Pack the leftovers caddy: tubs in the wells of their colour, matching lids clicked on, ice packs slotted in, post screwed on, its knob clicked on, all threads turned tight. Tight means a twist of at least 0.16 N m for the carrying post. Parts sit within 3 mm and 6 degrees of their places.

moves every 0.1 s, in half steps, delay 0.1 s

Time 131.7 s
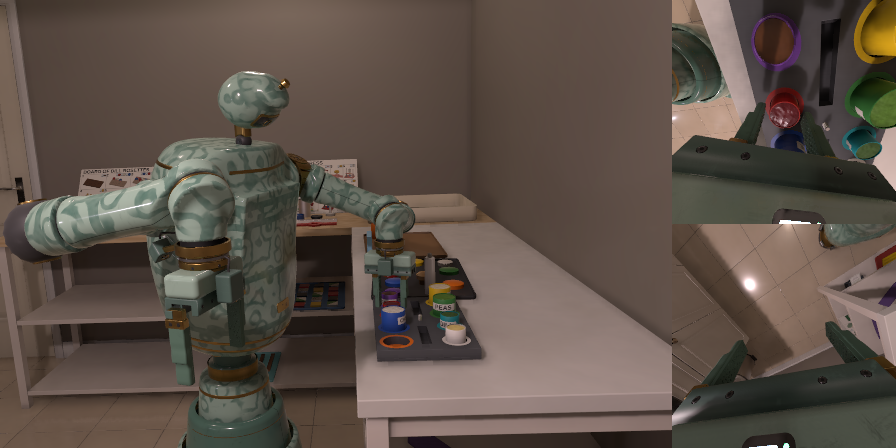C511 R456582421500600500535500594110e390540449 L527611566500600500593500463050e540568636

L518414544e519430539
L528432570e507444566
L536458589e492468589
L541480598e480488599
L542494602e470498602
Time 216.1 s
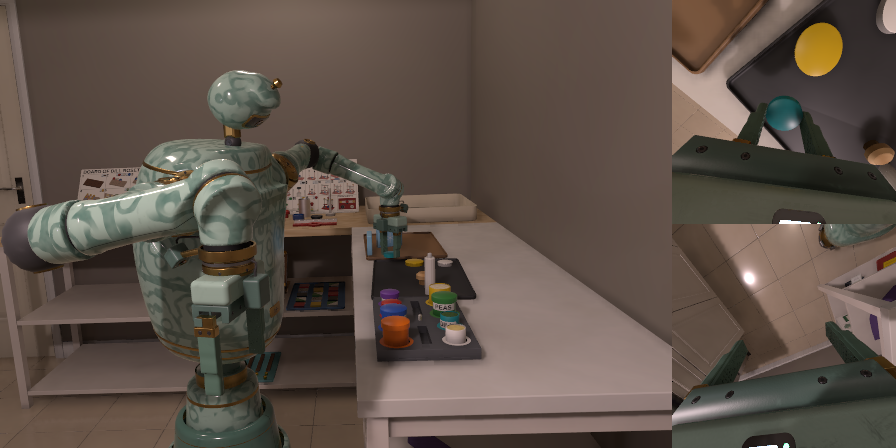C511 R465582415500600500527500596110e397540436 L539615690500600500561500421046e474532702

L500496500
L500474497
L501446494e486490501
L502420480e481490502
L502408465e490490500
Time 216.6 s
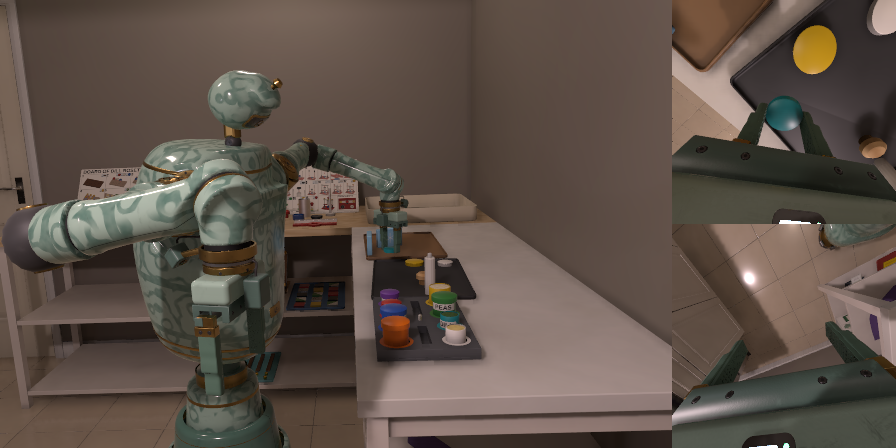C511 R465582415500600500527500596110e397540436 L539607689500600500561500421046e471530702

L507416442e506494498
L510436420
L513460402
L514480393
L514496388
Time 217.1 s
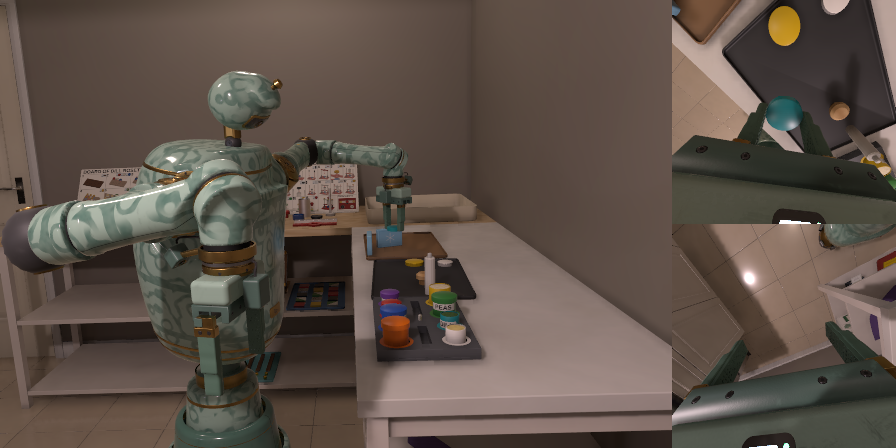C511 R465582414500600500527500596110e397540436 L542589669500600501561500421046e479534701

L514504388
L514506388
L514506388e583572450
L513506389
L513506389
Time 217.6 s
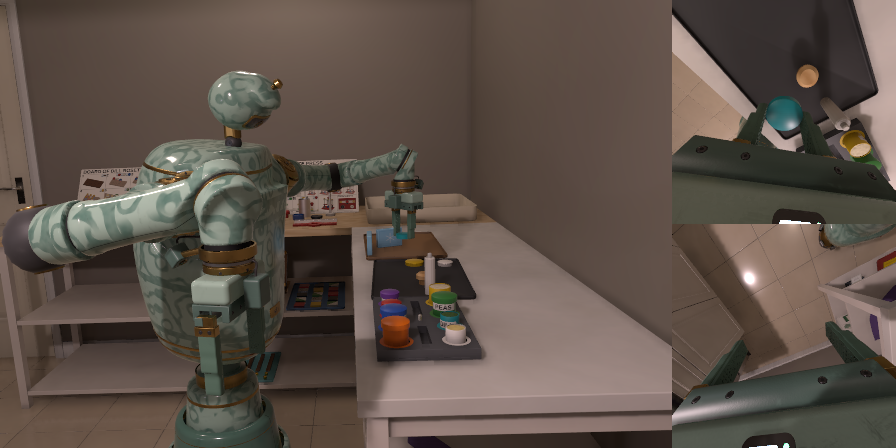C511 R465581415500600500527500596110e397540436 L546591639499600500562500421046e501554689

L513508389499500498500
L514506391
L514506391
L513506389
L511506390e555514409
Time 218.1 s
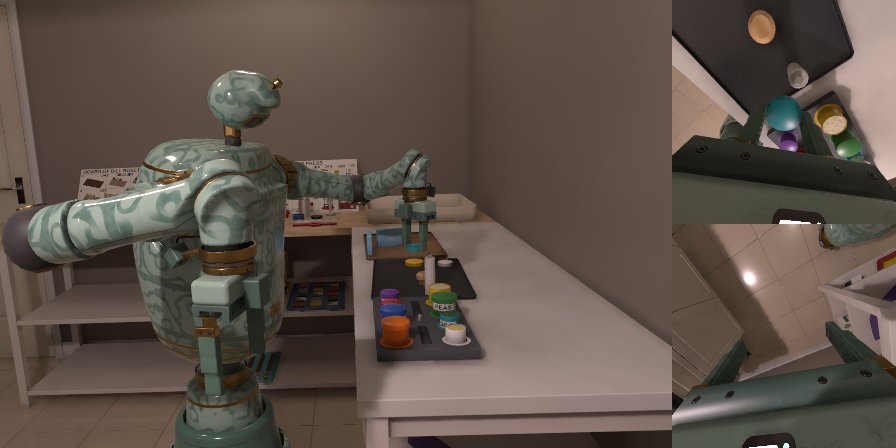C511 R465582415500600500527500596110e397540436 L550593609499600500562500421046e520560668

L512506392e548514407
L514506391499500498500e541510402
L514506391e533508398
L511506390e525508397
L512508392e518508395
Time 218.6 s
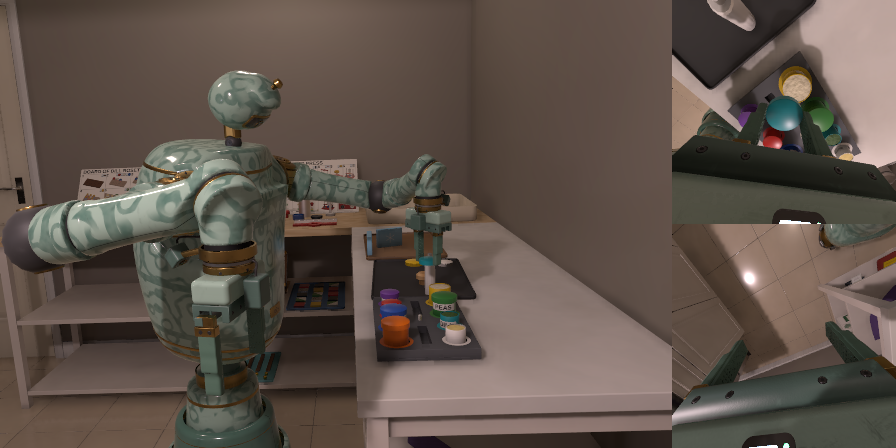C511 R465582414500600500527500596110e397540436 L553594579500600500561501421046e531562641

L512512392e509510394
L512518392e500514392
L512530397e487524395
L511542409
L508550440
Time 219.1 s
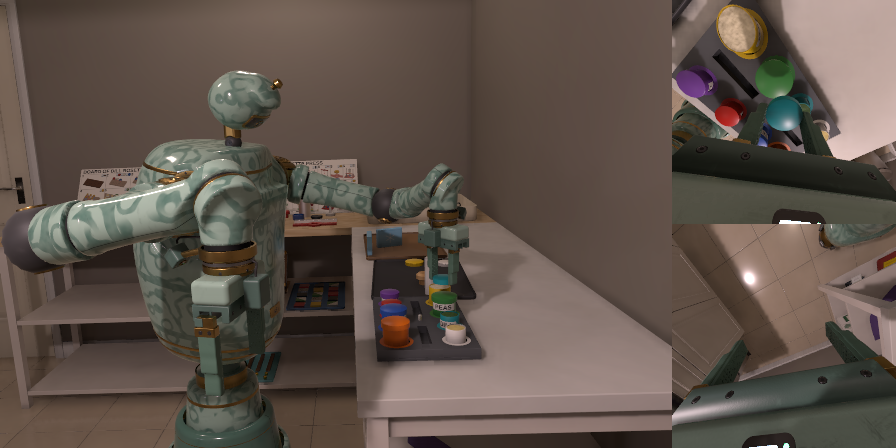C511 R465582414500600500527500596110e397540436 L556600550499600501561501421046e530565612

L503550472
L502534493
L501516502
hold
hold
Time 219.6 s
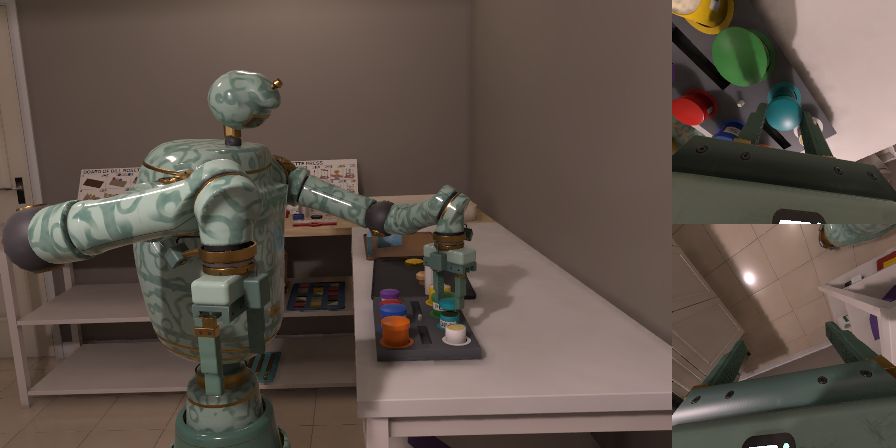C511 R465582415500600500527500596110e397540436 L557608544500600500562500421046e527570608

hold
L500508503
L500516503
L498520501
L498518501
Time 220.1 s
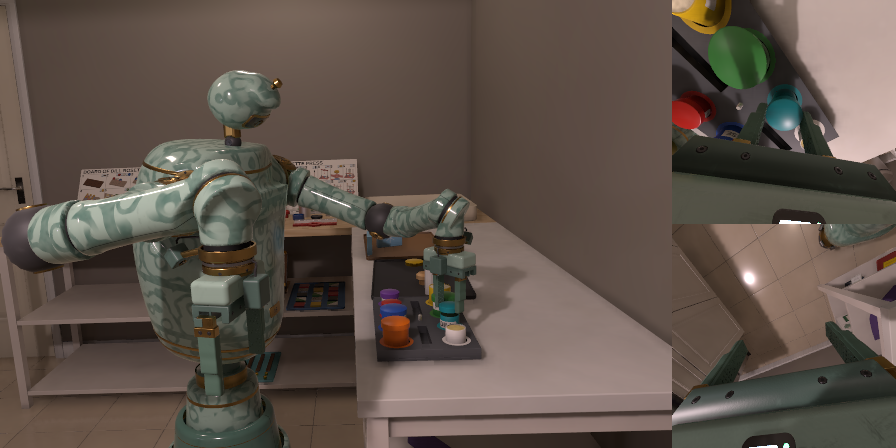C511 R465582414500600500527500596110e397540436 L557611544499600500562500421046e527572608

L500516500502500499500
L500512500
L498506501
L498502501
hold
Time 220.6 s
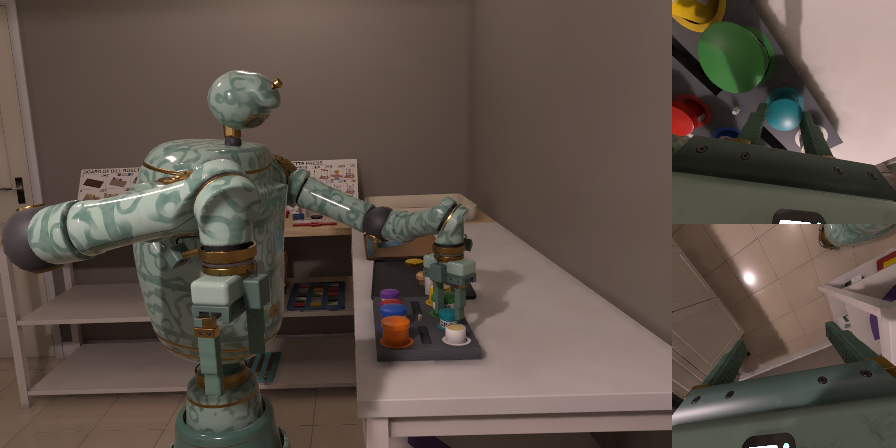C511 R465582414500600500527500596110e397540436 L557614544500600500562500421046e526573608

hold
L500498500500500500510
L500498500500500500508
hold
hold
hold
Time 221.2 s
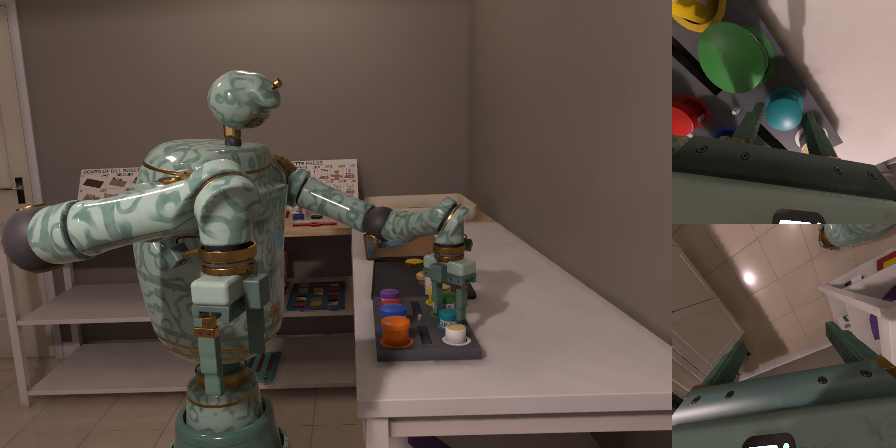C511 R465582414500600500527500596110e397540436 L557614544500600500562500421054e526573608

L498488501
L500478503
L501482502
L501492502
hold
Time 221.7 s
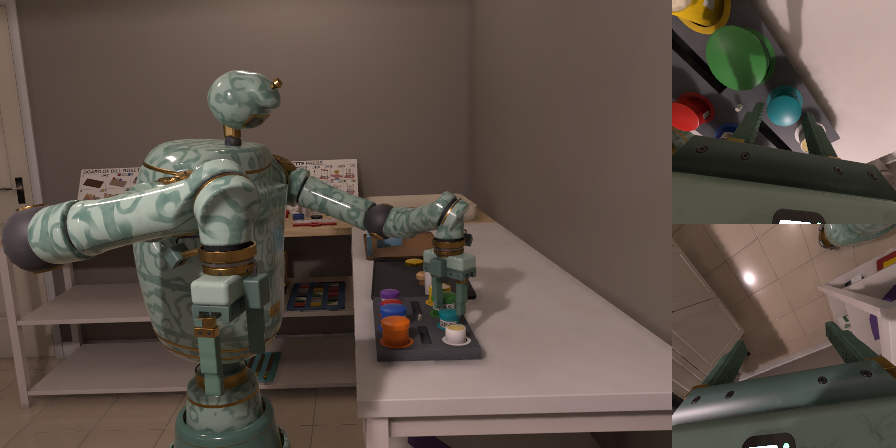C511 R465582414500600500527500596110e397540436 L557611545500600500562500421054e527571608

hold
L498498501500500500463
hold
hold
L500500500
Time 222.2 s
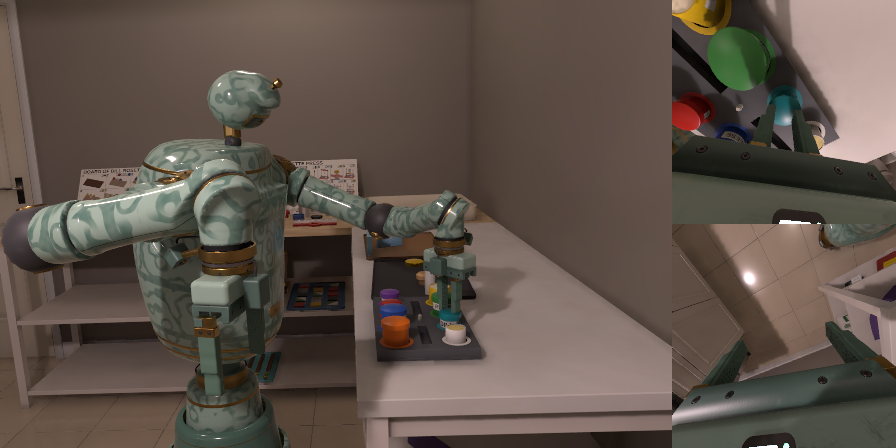C511 R465582414500600500527500596110e397540436 L557611545500600500562500421017e527571608

hold
L500508500
L498516501
L498518501
L498522501
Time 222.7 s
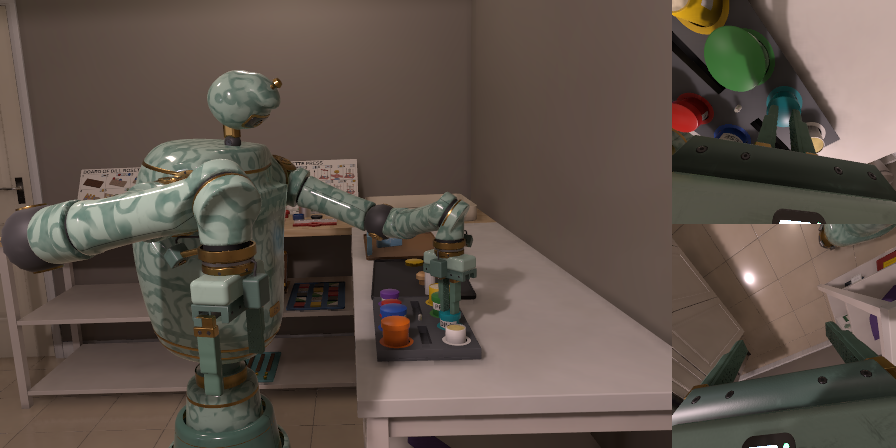C511 R465581415500600500527500596110e397540436 L558612545500600500562500421017e526572608

L498526501
L498528501
hold
hold
L500510503
L500490503
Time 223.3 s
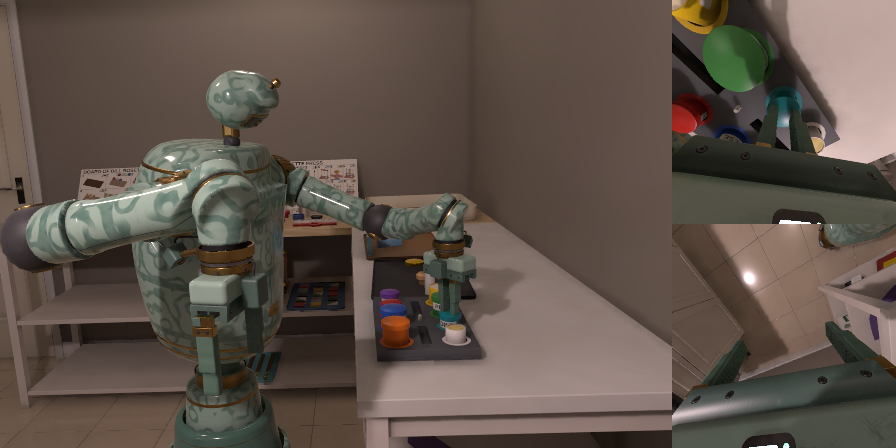C511 R464582415500600500527500596110e397540436 L558612544500600500562500421017e526572608

L500468510500498500500
L499448524499496498540e515478524
L499448555500494500540
L500456582500492500540
L501466600501492502520
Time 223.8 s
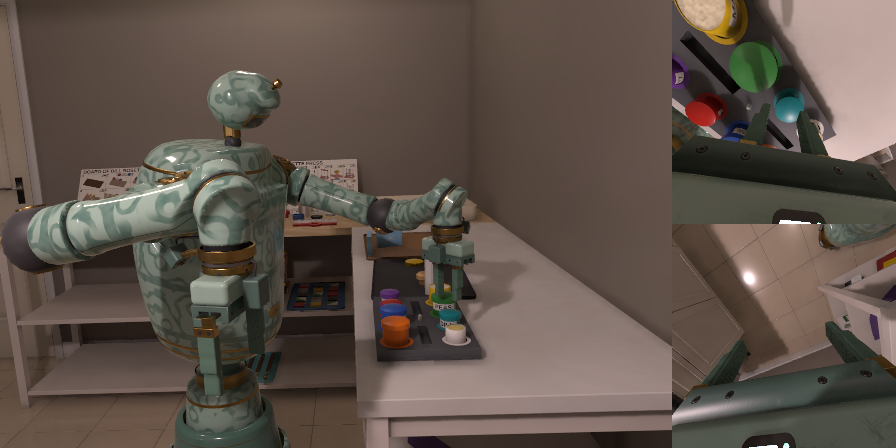C511 R465582414500600500527500596110e397540436 L558602553501600500564499423062e531567619

L500476608500492503500
L499484609500492503500e495492602
L499490609501492502500e487496598
L500490611501492502500e482492595
L500492611501492502500e476490594
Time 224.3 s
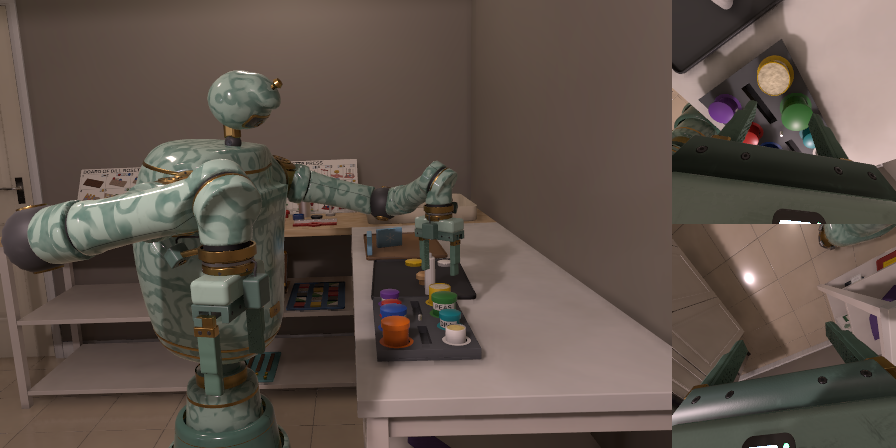C511 R465582414500600500527500596110e397540436 L558597581501600499570499428073e529564647

L500492611501492502500e470490589
L500492611500492503500e464490586
L502490610500492503500e460488581
L500490608501492502500e457488577
L499490609501492502500
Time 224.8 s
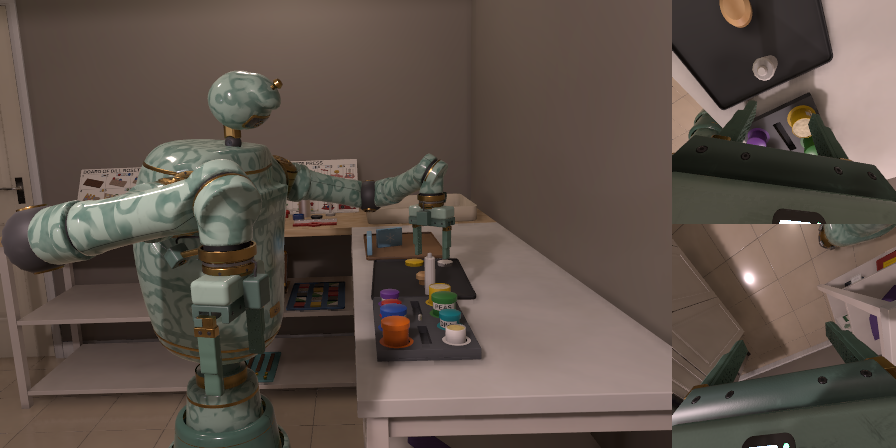C511 R465582415500600500527500596110e397540436 L558595611500600499575499434073e519562670

L500492611501492502500
L500492611501492502500
L500490608500492500500
L500490608500492500500
L502490610503492500500
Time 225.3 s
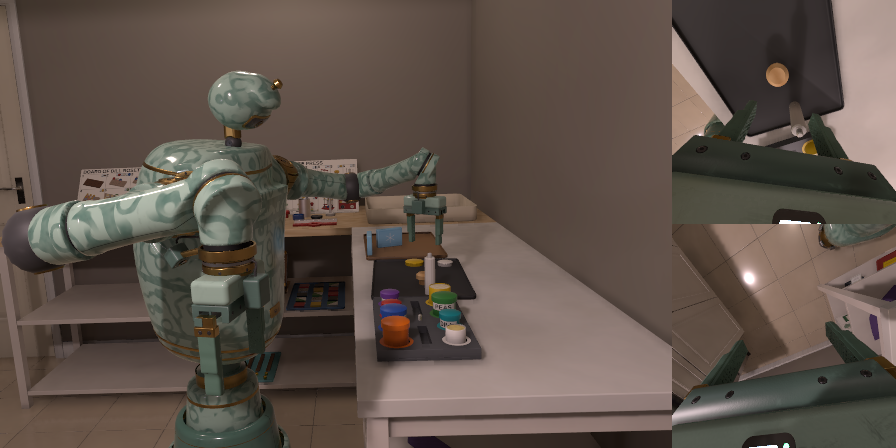C511 R465582415500600500527500596110e397540436 L558592640500600499580499439073e504556687

L500490608503492500500
L500492608500492500500
L499492609500492500500
L499494609500492500500
L500504608500492500500
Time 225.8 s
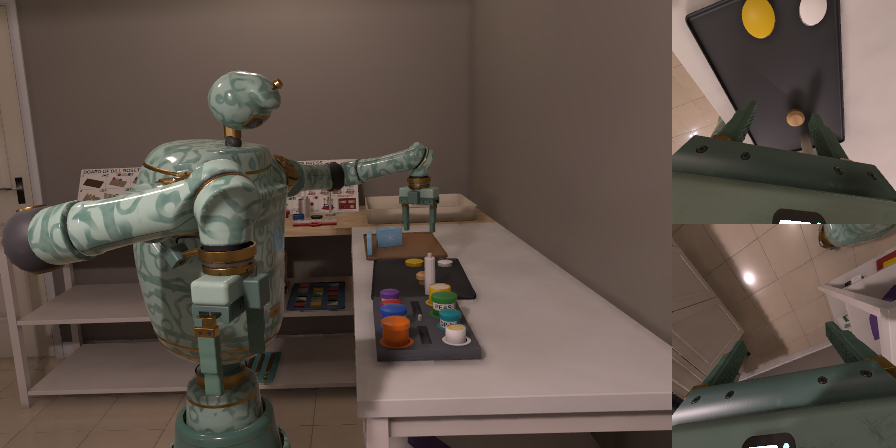C511 R465582415500600500527500596110e397540436 L559590669500600500584500445073e491547696

L502518604500492500500
L501542592502492499500
L499566578503492500500
L500584557503492500500
L499592534502492499500
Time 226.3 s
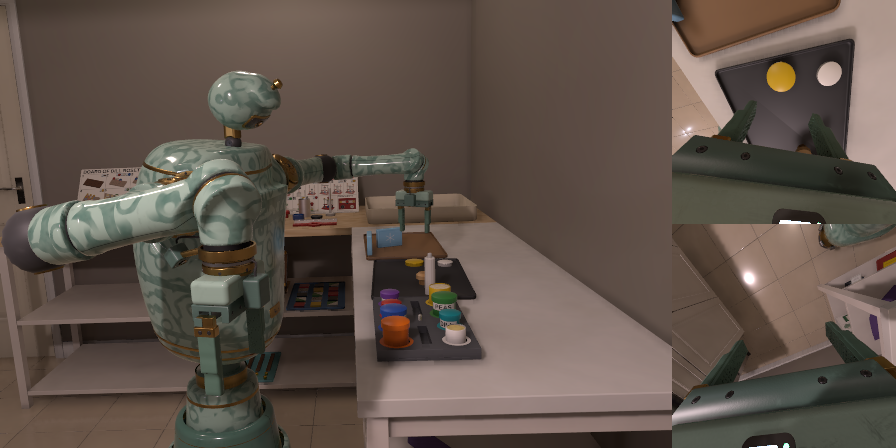C511 R465582415500600500527500596110e397540436 L559601694500600500588500452073e487545698

L499580514
L498560504500498500500
L499534498500498500500
L500514497
hold
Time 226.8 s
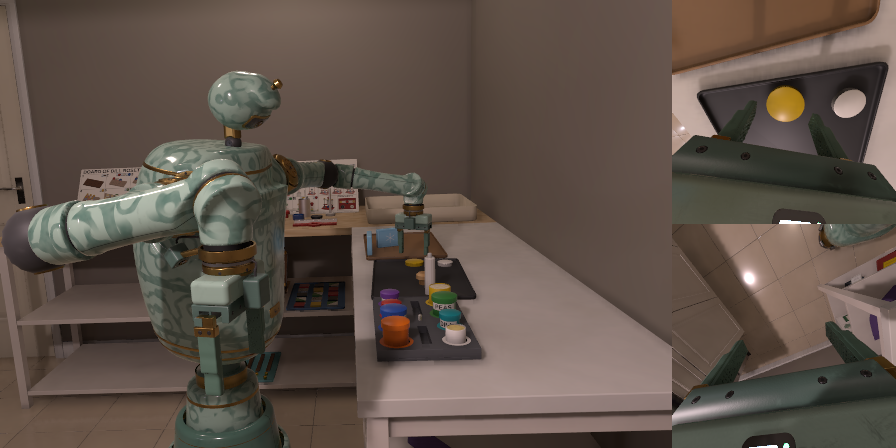C511 R465582415500600500527500596110e397540436 L559617697500600500589500455073e488548698

hold
hold
L500500500
L500504500
L500520497
L500534497
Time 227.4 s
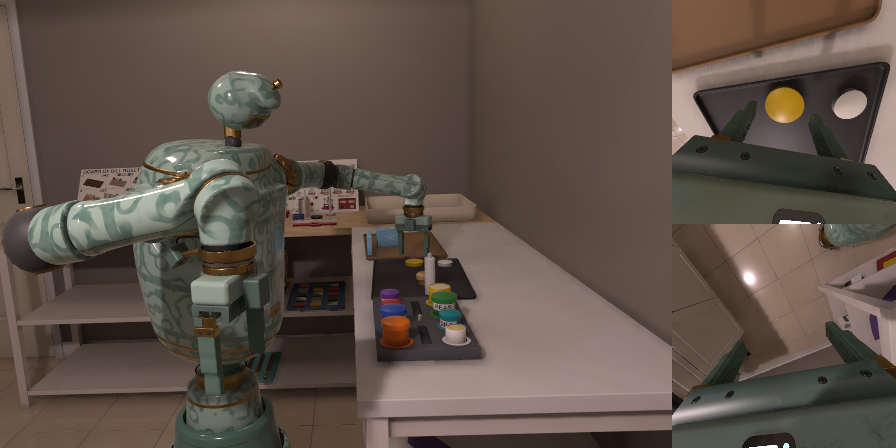C511 R465582415500600500527500596110e397540436 L559619697500600500589500455073e488549697

L500536497
L500528500
L500514500
hold
hold
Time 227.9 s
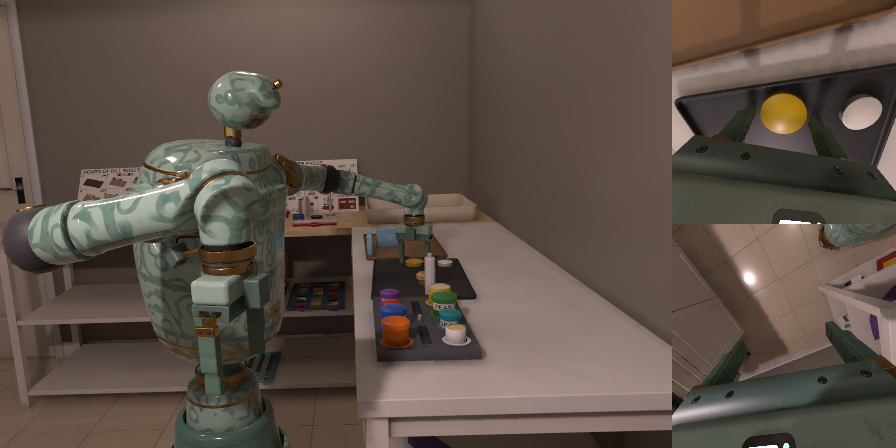C511 R465582415500600500527500596110e397540436 L559625697500600500589500455073e489552697

L498500501500500500460
L498500501500500500460
L500498500500500500460
L500498500500500500490
L500496500500500500490
L500482500500500500490
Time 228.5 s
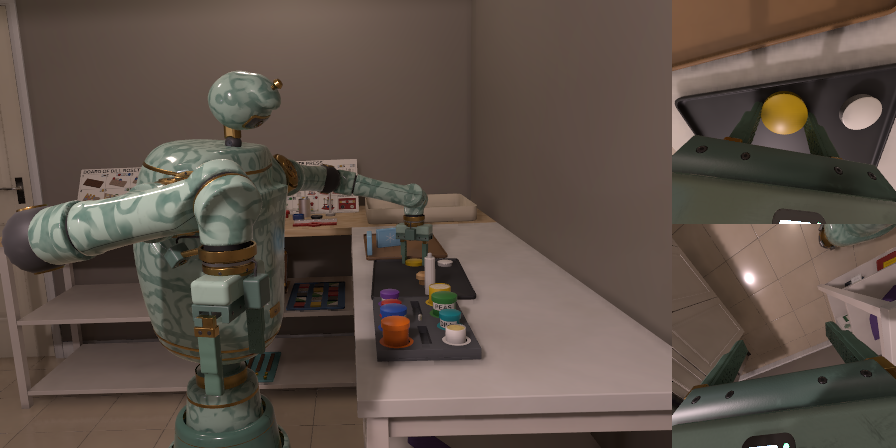C511 R465582415500600500527500596110e397540436 L559624697500600500589500455057e489552697

L500464500
L497456500
L497458500
L500474500
L500490500
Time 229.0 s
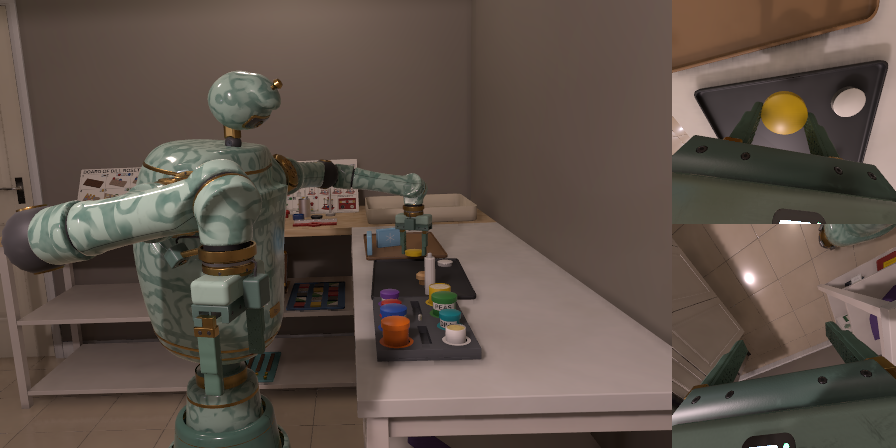C511 R465582414500600500527500596110e397540436 L559615697500600500589500455057e488548698

hold
hold
L501474494
L500450482
L499438454
L499438429
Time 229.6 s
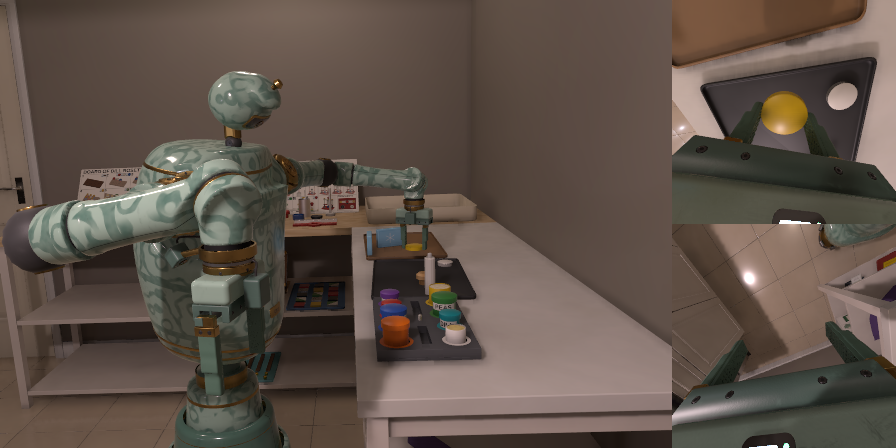C511 R465582415500600500527500596110e397540436 L559608694500600500589500455057e487546698

L499448410
L499462398
L500476392
L501482391
L501484388
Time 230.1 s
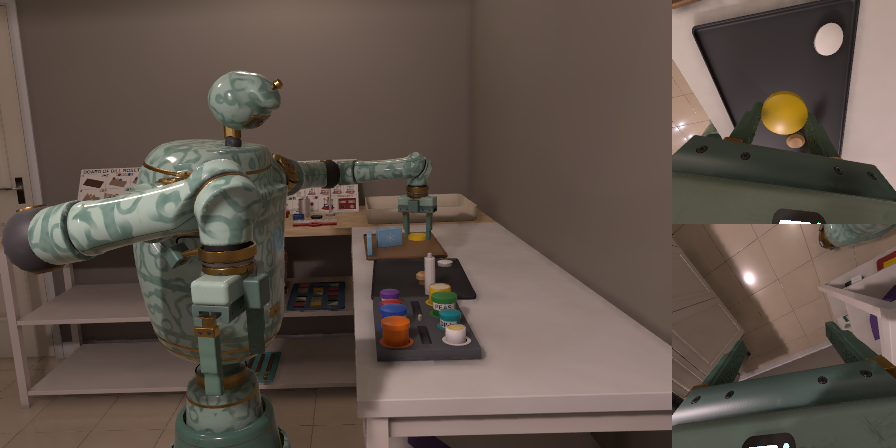C511 R465582415500600500527500596110e397540436 L559597668500600500589500455057e494551695

L500484389500500500500
L498484390
L500484392
L500484392
L500484392
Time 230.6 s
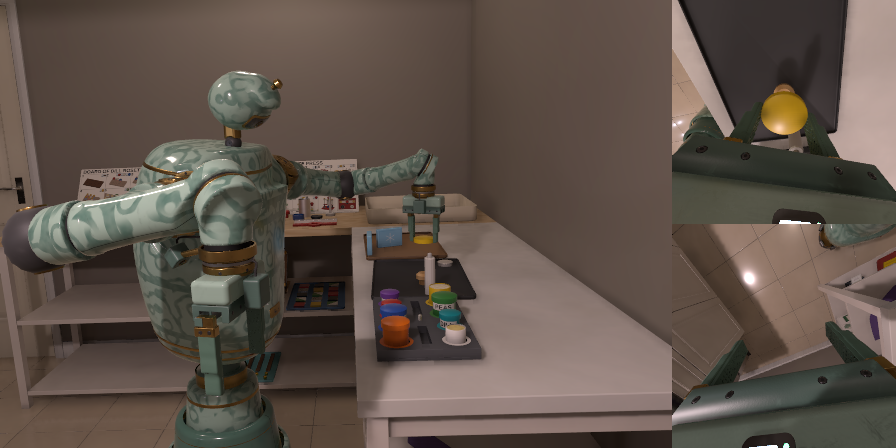C511 R465582415500600500527500596110e397540436 L559593639500600500589500455057e508557683

L498484390
L500486392
L500486392499500498500
L498490393e549500424
L498500393e542508419
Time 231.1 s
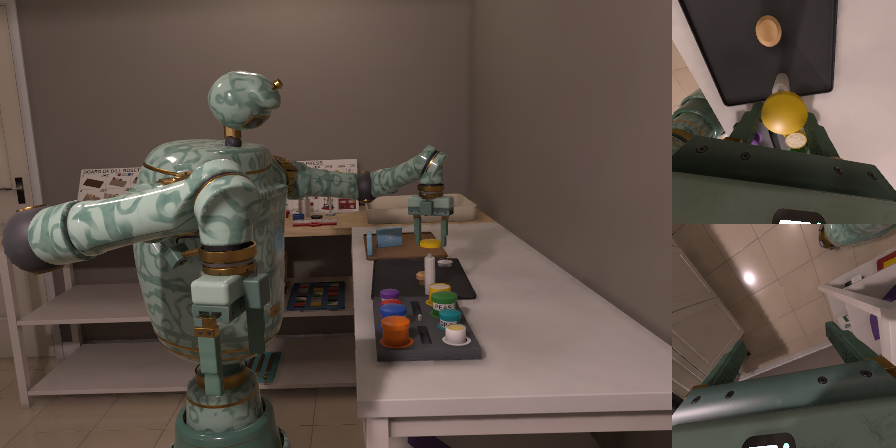C511 R465582415500600500527500596110e397540436 L559590609500600500589500455057e523556665

L499514395e535516417
L499540410
L500564430
L500566462
L499554486
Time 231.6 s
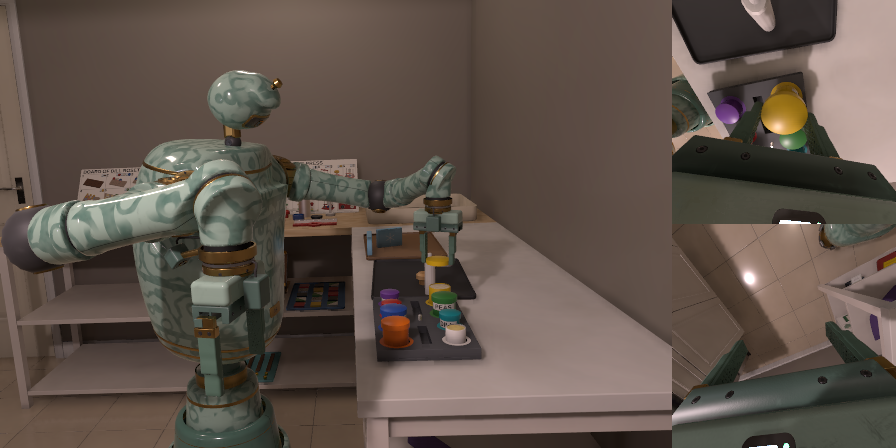C511 R465582414500600500527500596110e397540436 L559599585499600501589501455057e528565647

L499532498
L498514501
hold
hold
hold
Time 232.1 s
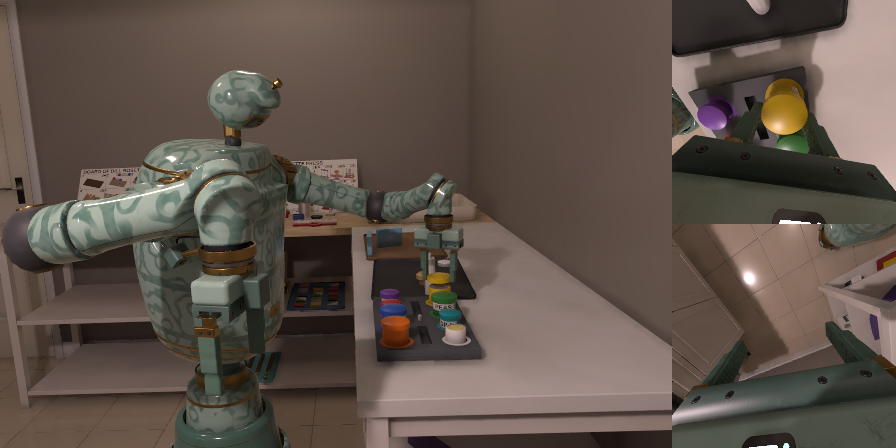C511 R465582414500600500527500596110e397540436 L559605585500600500589500455057e527568647

L501508502
L500516500
L500520500500502500500
L500518500
L500516500
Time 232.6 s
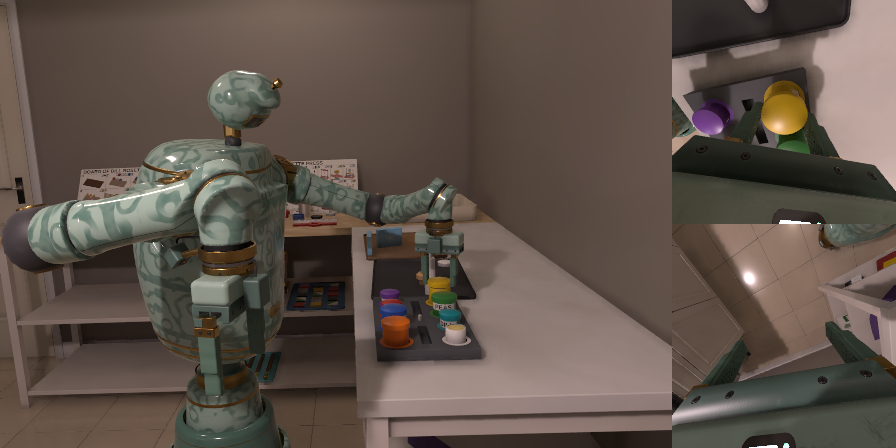C511 R465582414500600500527500596110e397540436 L559609585500600500589500455057e526571646

L499512498
L498508501
hold
hold
L498502501500500500510
L498502501502500499509
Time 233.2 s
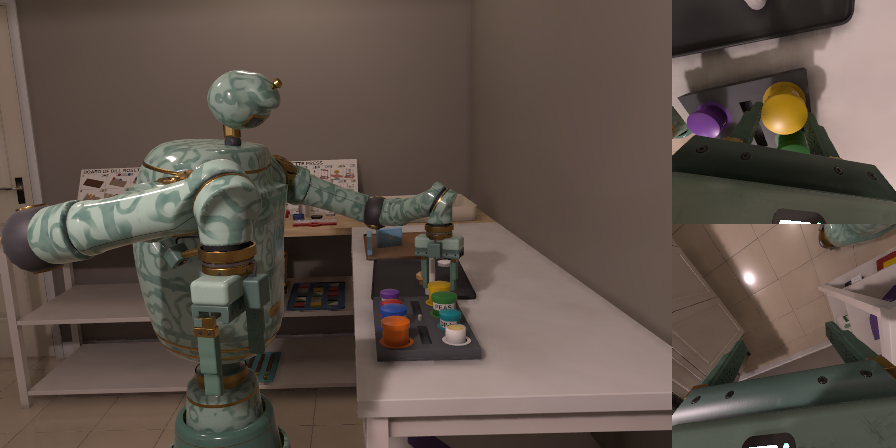C511 R465582414500600500527500596110e397540436 L559611584500600500589500455060e526572646

L500498500
L500486500500500500500e503498497
L501476502
L501480502
hold
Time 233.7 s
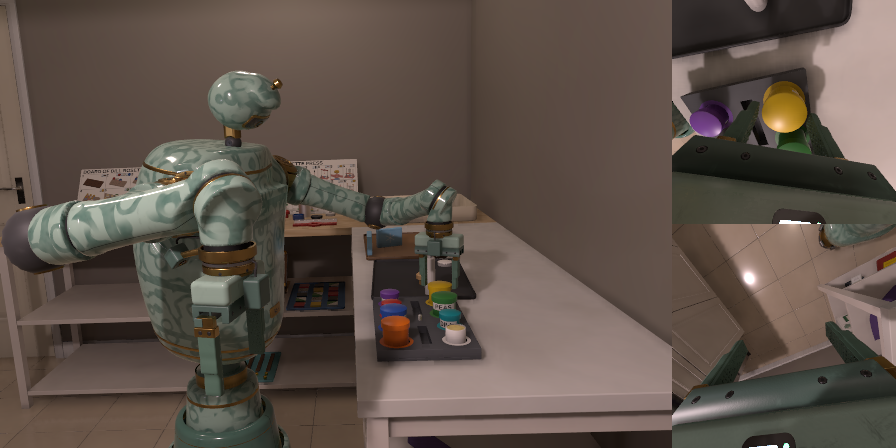C511 R465582414500600500527500596110e397540436 L560608585500600500589500455066e527571646

L498496501
L498498501500500500463
hold
hold
hold
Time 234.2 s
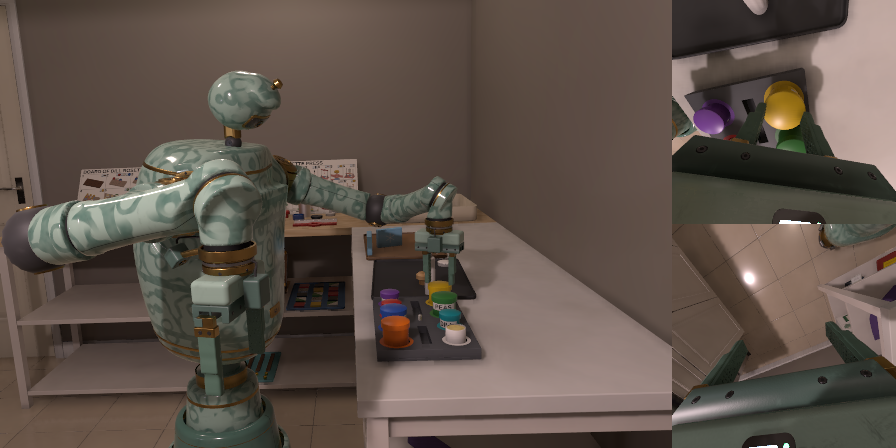C511 R465582414500600500527500596110e397540436 L559608585500600500589500455029e527571646

L500500500
L500508500
L499516498
L498520501
L500526500
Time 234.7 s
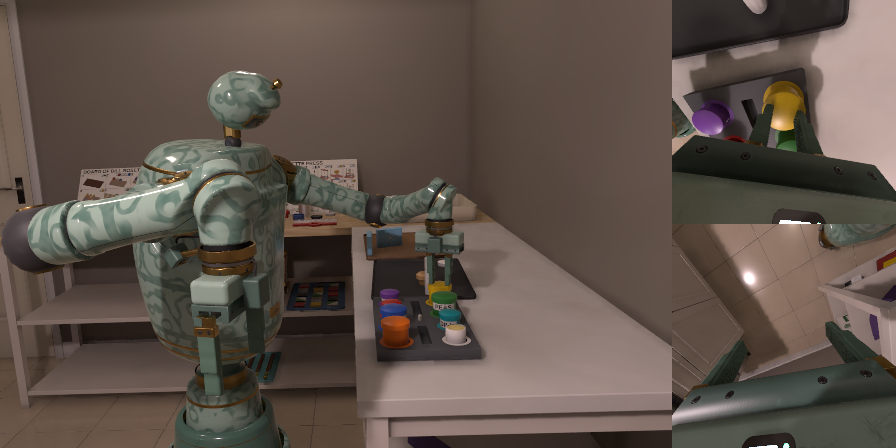C511 R465581415500600500527500596110e397540436 L559608585501600500589499455029e526571646

L500530500
L498532501
L498534501
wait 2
L498514501
L500492503
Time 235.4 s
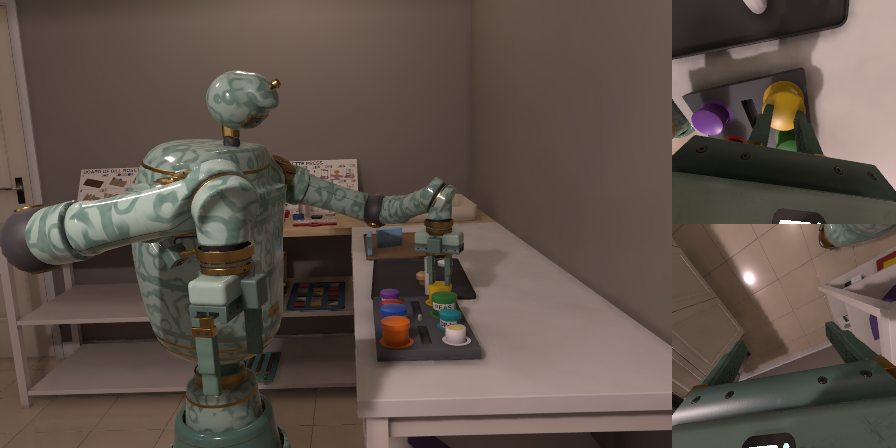C511 R464582415500600500527500596110e397540436 L559608585501600500589499455029e527571646

L499470506500494500500
L501446514499488498532
L508440545500480500500
L517446574500474500500e492458553
L522462593500472500500e481472565
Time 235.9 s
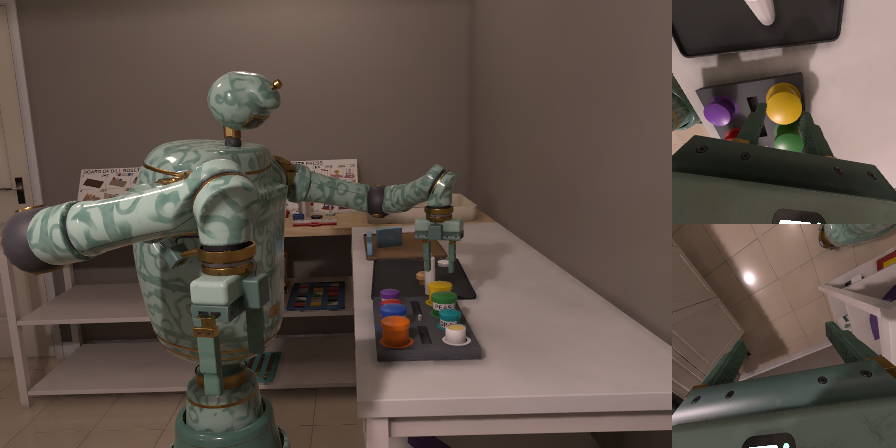C511 R465582414500600500527500596110e397540436 L561598591500600500594500465061e527561654

L521480602500472500500e473482568
L522494606500472500500e468490565
L523500608500472500500e466496559
L522502606501472502500e466494553
L523504605501472502500
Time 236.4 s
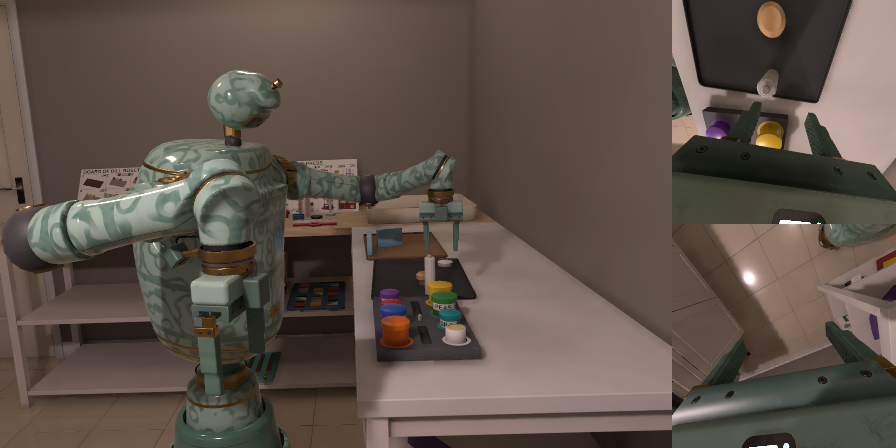C511 R465582415500600500527500596110e397540436 L567594619500600500600500490061e519558671

L523504605500472500500
L523504605500474500500
L522504606500472500500
L523504605502472499500
L522504606502472499500
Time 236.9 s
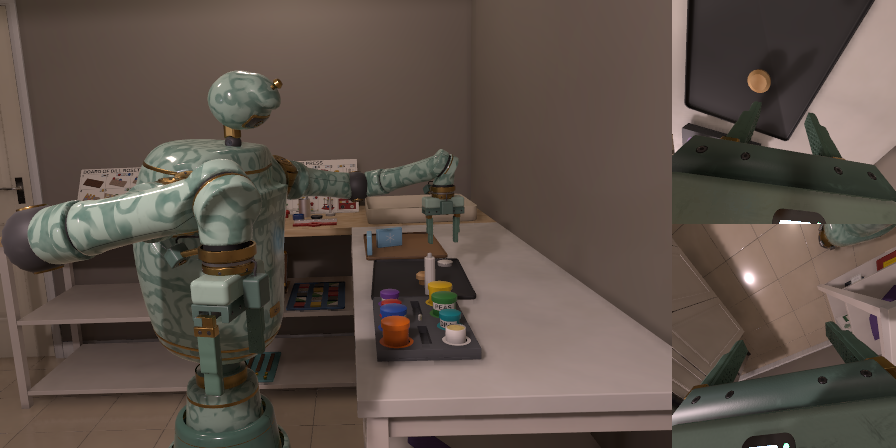C511 R465582415500600500527500596110e397540436 L573595648500600499599500517061e511556681

L522504603500472500500
L523506605502472499500
L523510605502472499500
L522522600502472499500
L522538593502474499500
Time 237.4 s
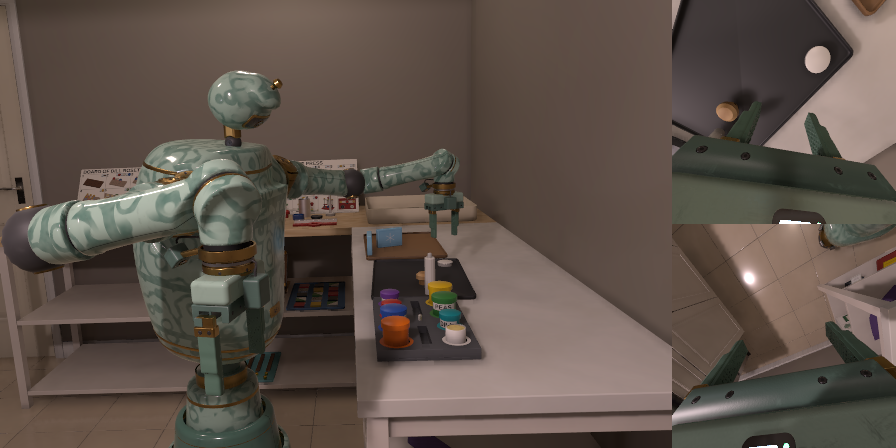C511 R465582415500600500527500596110e397540436 L580597676500600499591501542061e509555683

L516560577502474499500
L513574557502474499500
L508570532502480499500
L506554511502488499500
L503532500
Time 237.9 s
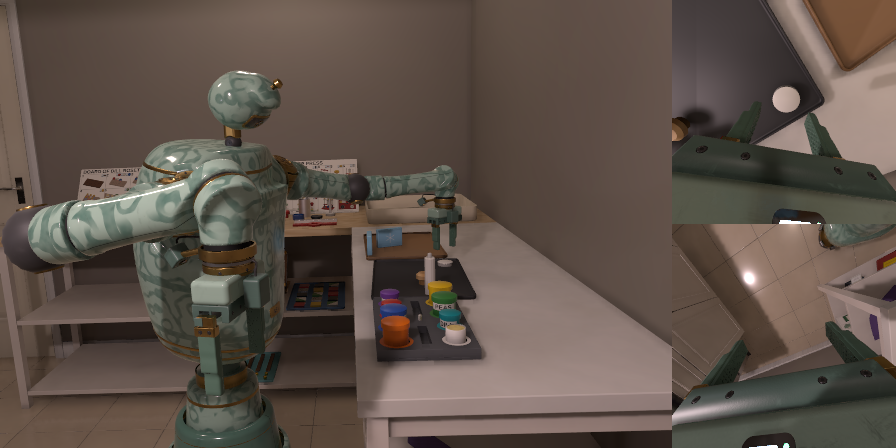C511 R465582415500600500527500596110e397540436 L583614692500600499580501561061e512560678

L502514499502498499500
hold
hold
hold
hold
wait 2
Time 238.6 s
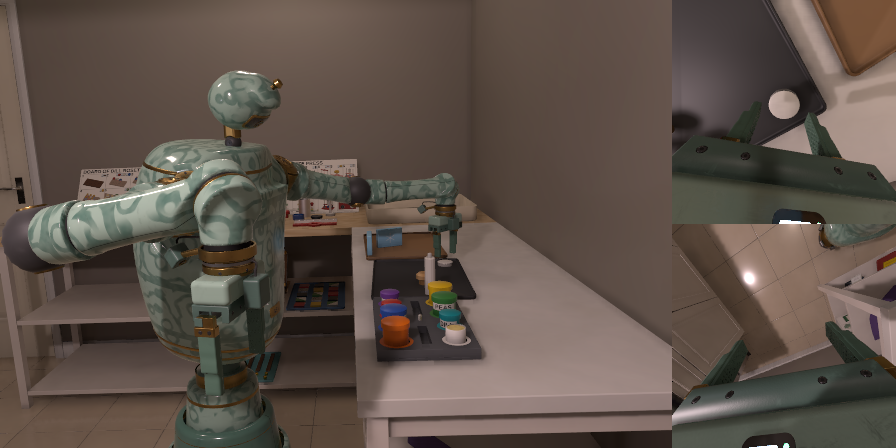C511 R465582415500600500527500596110e397540436 L583617692500600500579500562061e512561678

L499500498
hold
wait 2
L500518500
L500536500
L500538500
